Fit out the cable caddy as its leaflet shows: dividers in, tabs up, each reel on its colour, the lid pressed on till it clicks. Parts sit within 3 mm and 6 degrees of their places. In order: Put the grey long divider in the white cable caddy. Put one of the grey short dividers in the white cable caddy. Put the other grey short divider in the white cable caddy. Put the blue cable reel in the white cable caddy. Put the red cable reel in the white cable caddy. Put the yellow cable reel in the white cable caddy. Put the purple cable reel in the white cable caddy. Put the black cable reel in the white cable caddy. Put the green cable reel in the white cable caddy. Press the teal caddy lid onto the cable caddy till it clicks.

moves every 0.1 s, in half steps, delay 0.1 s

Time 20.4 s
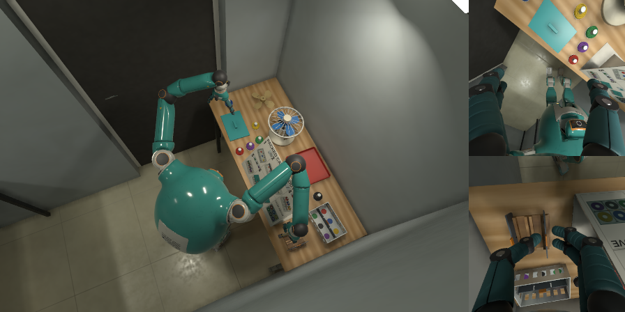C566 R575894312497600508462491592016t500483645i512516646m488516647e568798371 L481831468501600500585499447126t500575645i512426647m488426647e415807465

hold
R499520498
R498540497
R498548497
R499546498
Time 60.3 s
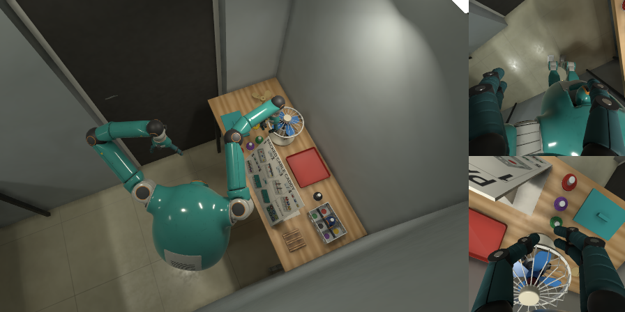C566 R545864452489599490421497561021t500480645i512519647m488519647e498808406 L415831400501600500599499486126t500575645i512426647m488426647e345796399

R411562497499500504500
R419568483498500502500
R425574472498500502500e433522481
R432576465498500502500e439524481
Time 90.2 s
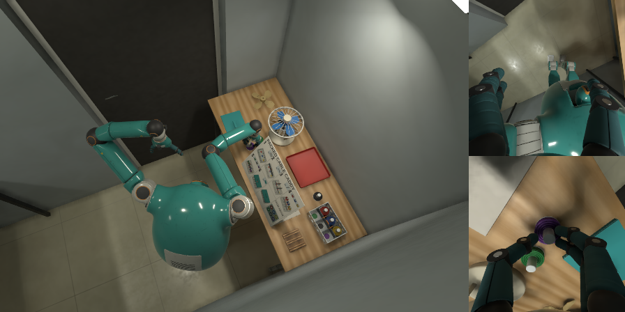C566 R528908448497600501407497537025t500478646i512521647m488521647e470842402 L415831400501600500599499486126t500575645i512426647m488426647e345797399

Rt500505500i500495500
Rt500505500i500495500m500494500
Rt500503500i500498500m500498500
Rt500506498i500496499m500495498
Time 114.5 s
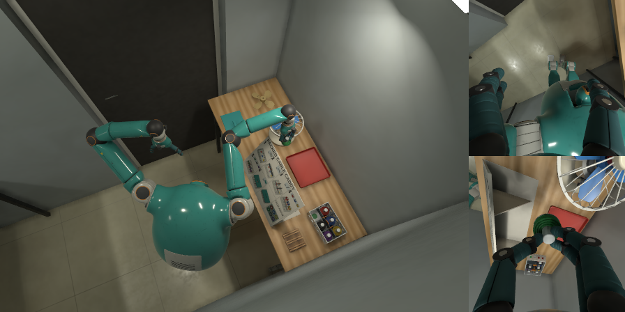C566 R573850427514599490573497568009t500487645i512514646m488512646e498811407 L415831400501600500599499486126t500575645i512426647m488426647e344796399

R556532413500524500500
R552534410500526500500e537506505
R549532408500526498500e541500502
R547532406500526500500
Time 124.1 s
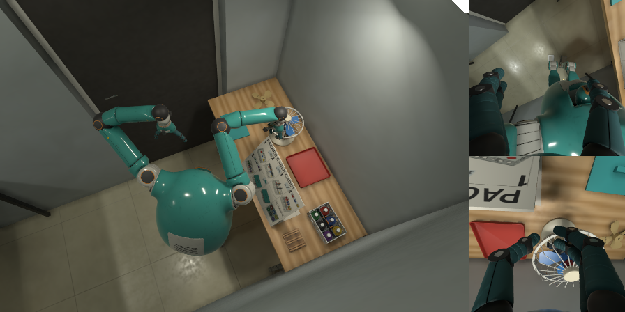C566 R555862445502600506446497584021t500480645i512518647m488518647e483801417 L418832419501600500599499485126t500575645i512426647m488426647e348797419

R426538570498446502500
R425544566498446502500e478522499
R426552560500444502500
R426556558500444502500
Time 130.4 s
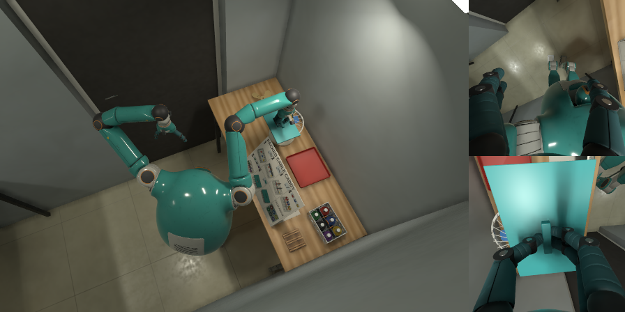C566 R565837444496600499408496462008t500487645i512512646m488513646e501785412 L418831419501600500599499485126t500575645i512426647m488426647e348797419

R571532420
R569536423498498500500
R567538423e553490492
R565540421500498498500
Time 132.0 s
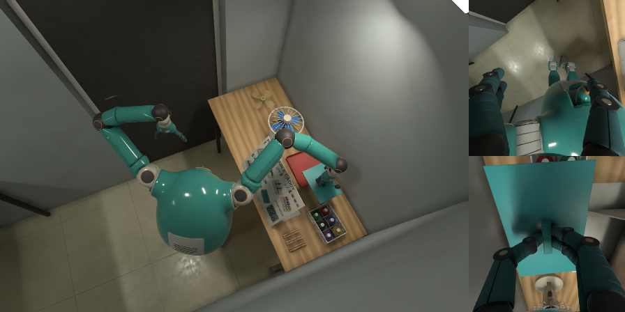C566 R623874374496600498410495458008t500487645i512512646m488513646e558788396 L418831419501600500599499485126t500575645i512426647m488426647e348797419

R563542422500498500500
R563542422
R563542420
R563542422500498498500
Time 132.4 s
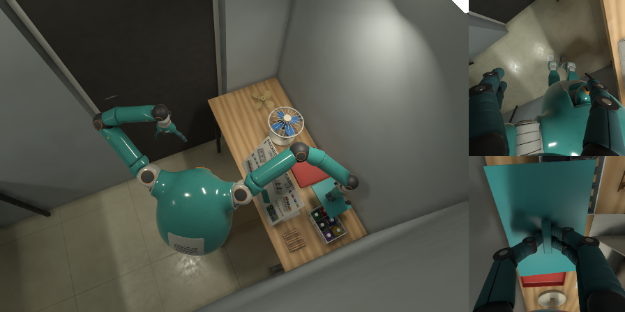C566 R637883357495600498410495456008t500487645i512512646m488513646e575797383 L418831419501600500599499485126t500575645i512426647m488426647e348797419

R562540426
R549532440
R534524456
R517512479
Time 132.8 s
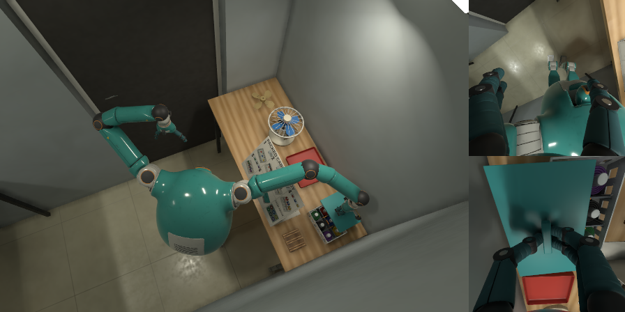C566 R649892341495600498411495456008t500487645i512512646m488513646e586808367 L418831419501600500599499485126t500575645i512426647m488426647e348797419

hold
hold
hold
hold
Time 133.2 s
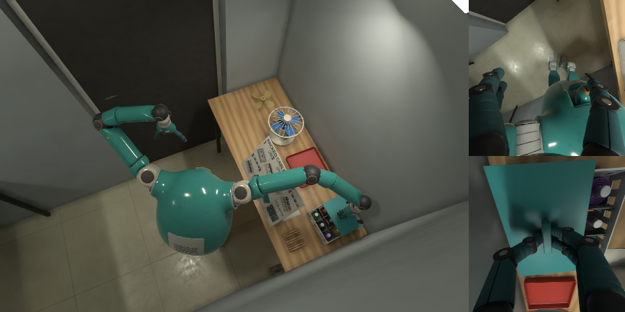C566 R651893338496600498410496456008t500487645i512512646m488513646e588810364 L418831419501600500599499485126t500575645i512426647m488426647e348797419

hold
hold
R481502493498500500500
R459504484494500503500
R444504476493500505500
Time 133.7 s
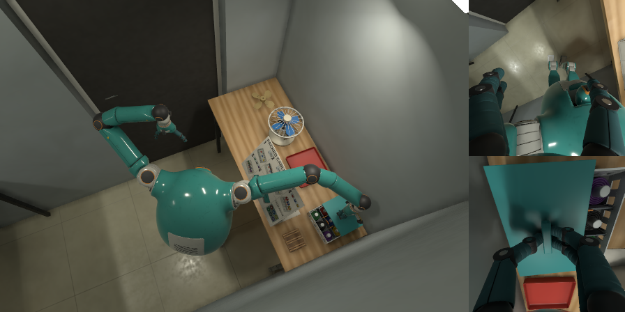C566 R650894337496600498410495456008t500487645i512512646m488513646e587809365 L418831419501600500599499485126t500575645i512426647m488426647e348797419

R435506473493500505500
R442508477495500505500
R455512483495500505500
R474516488
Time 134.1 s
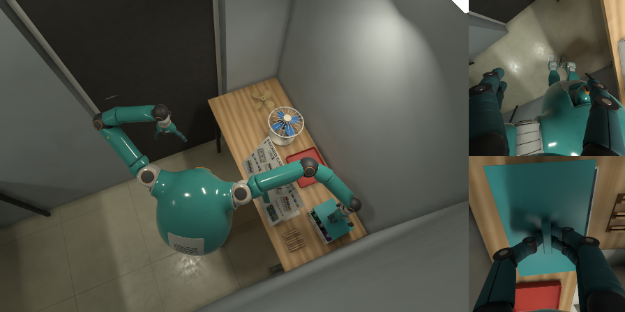C566 R637895332493599493411490456008t500487645i512512646m488513646e583804371 L418831419501600500599499485126t500575645i512426647m488426647e348797419

R489518496
R498512498
hold
hold
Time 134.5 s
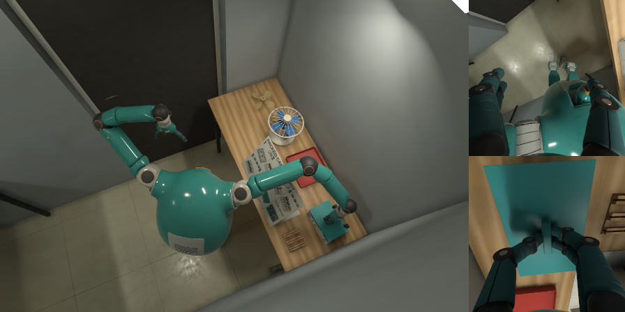C566 R633898331491599491411488456008t500487645i512512646m488513646e583804372 L418831419501600500599499485126t500575645i512426647m488426647e348797419

hold
hold
R500502500
hold
R498502500
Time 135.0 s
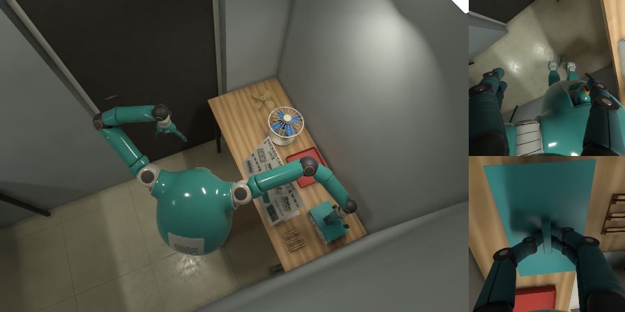C566 R633899331491599491411488456008t500487645i512512646m488513646e583804372 L418831419501600500599499485126t500575645i512426647m488426647e348797419

R498504498
R497504494
R497504490
R494504489
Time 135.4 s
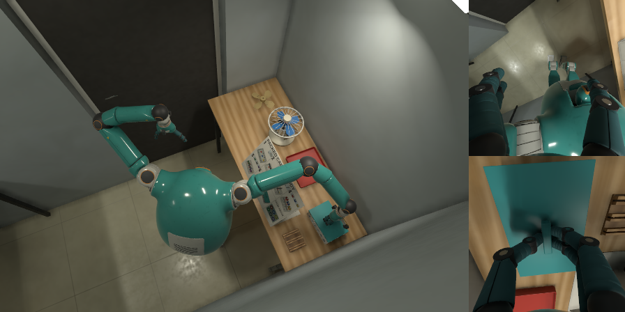C566 R633899330491599491411488456008t500487645i512512646m488513646e584805372 L418831419501600500599499485126t500575645i512426647m488426647e348797419

R496504488
R498500490
R497500492502500500500
R497502492504500497500
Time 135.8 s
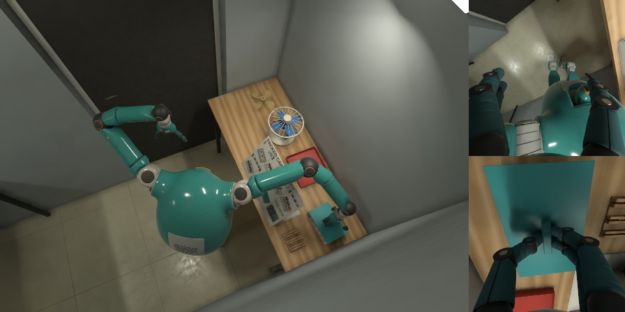C566 R632900329491599492411489456008t500487645i512512646m488513646e584805371 L418831419501600500599499485126t500575645i512426647m488426647e348797419

R497502494506500497500
R500504498506500497500
R500504498
hold
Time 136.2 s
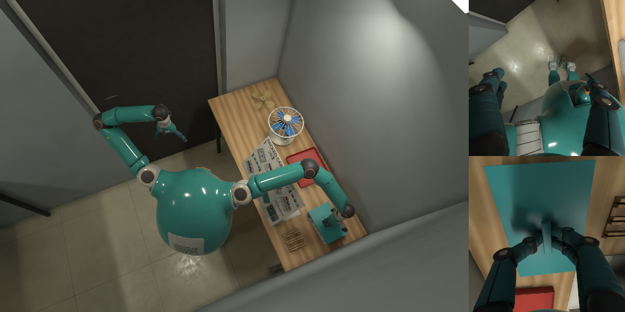C566 R632900328494600496411492456008t500487645i512512646m488513646e584804369 L418831419501600500599499485126t500575645i512426647m488426647e348797419

hold
R500506498
R500510498
R498512498
R498514498
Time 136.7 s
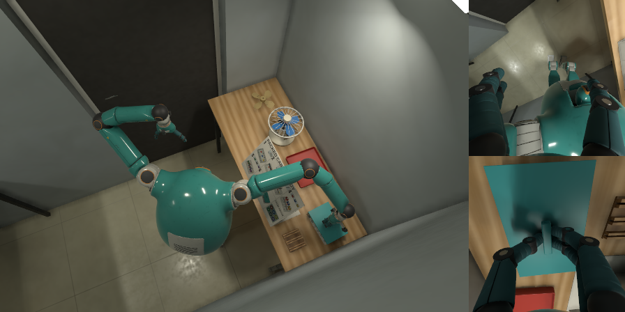C566 R632900328494600496411493455008t500487644i512512646m488513646e584804369 L418831419501600500599499485126t500575645i512426647m488426647e348797419

hold
R498516498
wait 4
R497508496
R498502498
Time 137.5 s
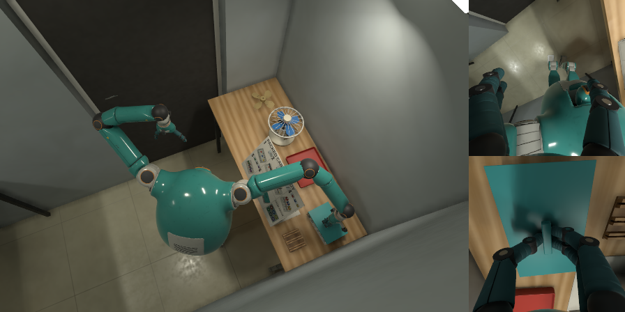C566 R632901328494600496411493455008t500487644i512512646m488513646e584804369 L418832419501600500599499485126t500575645i512426647m488426647e348797419

R498500498
R498498498
hold
R500498498
hold
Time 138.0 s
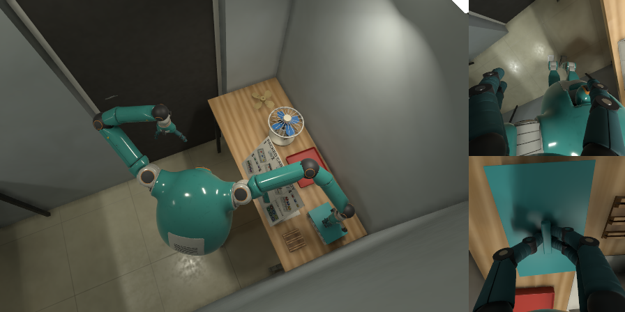C566 R632901328493600496411492456008t500487645i512512646m488512646e584804369 L418831419501600500599499485126t500575645i512426647m488426647e348797419

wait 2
Rt500511496i500491497m500492497
Rt500499500i500499500m500499500
Rt500499500i500501500m500501500
Rt500498500i500503500m500503500
Rt500497499i500504499m500504499
Rt500494500i500508500m500507500
Rt500493500
Rt500496500
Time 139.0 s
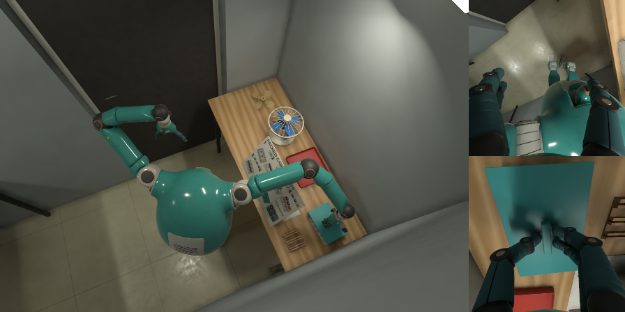C566 R632900328494600496411492456017t500482645i512517646m488517646e584804369 L418831419501600500599499485126t500575645i512426647m488426647e348797419

Rt500498500i500502500
hold
R498488500
R498464500
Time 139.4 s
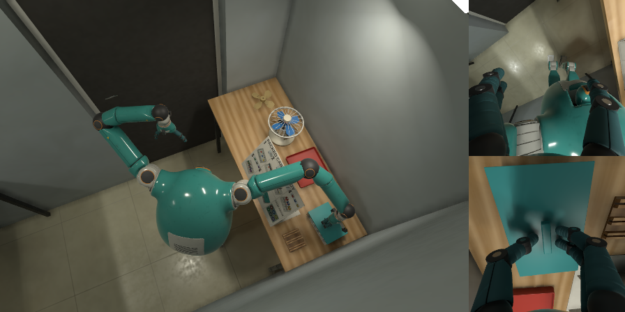C566 R632900328493600496411492456026t500478645i512521647m488521646e584804369 L418831419501600500599499485126t500575645i512426647m488426647e348797419

R490436502
R476416504
R458410504
R446414504
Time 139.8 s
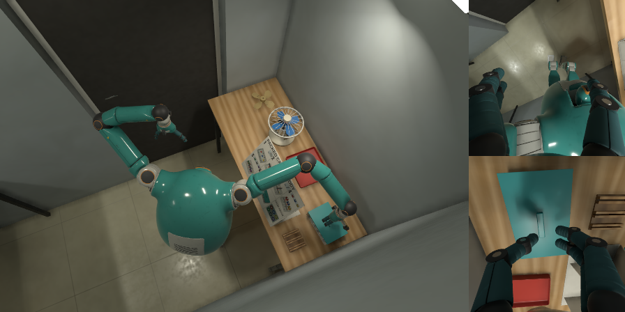C566 R628885328494600496411493456026t500478645i512522647m488521646e580798373 L418831419501600500599499485126t500575645i512426647m488426647e348797419

R446430504
R456450503
R472468502
hold
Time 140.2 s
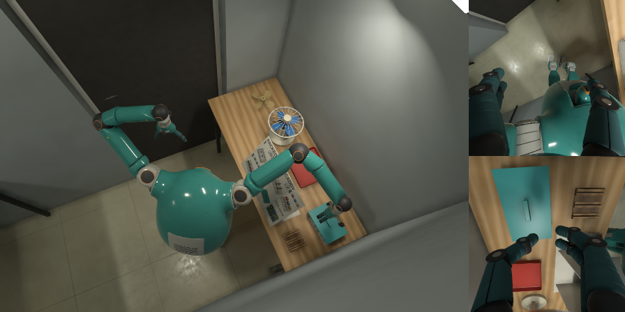C566 R618871329494600496411493456026t500478645i512522647m488521646e571790381 L418831419501600500599499485126t500575645i512426647m488426647e348797419

R498498498500500500500
hold
hold
hold
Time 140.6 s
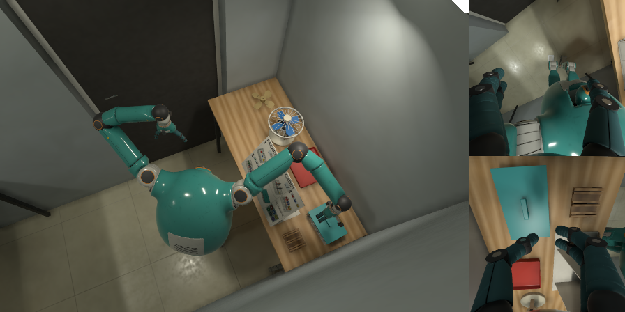C566 R617870329494600496411493456026t500478645i512522647m488521646e570789382 L418831419501600500599499485126t500575645i512426647m488426647e348797419

hold
hold
hold
hold
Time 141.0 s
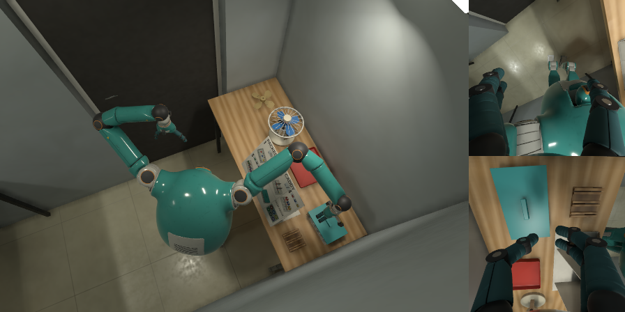C566 R617870329494600496411493456026t500478645i512522647m488521646e570789382 L418831419501600500599499485126t500575645i512426647m488426647e348797419

hold
hold
hold
hold
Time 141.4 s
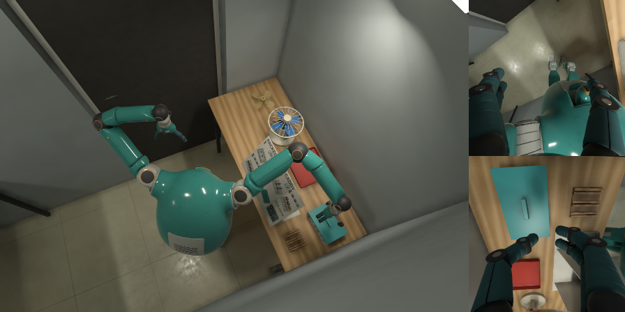C566 R617870329494600496411493456026t500478645i512522647m488521646e570789382 L418831419501600500599499485126t500575645i512426647m488426647e348797419

done
